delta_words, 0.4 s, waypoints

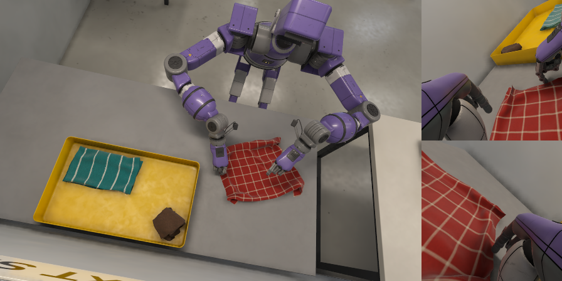R 167 1064 298, 2 100 -9, 18 -9 -98, 50, tips 16 0 122, 15 85 125, 6 44 74, -10 40 66. L 373 952 264, -13 98 -14, 69 19 70, 40, tips 15 -9 124, 15 -84 126, 6 -44 74, -10 -40 66. Base. Camera 1882, 11 93 36, 99 -12 0

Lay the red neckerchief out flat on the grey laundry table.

R left 3 down 4 away 10 tipaway 0 close 7t499509501i500500500m500500500r500500500 L right 39 down 13 away 68 tipaway 5 ccw 7 tipright 4 open 1t500500500m500500500r500500499 B500500500
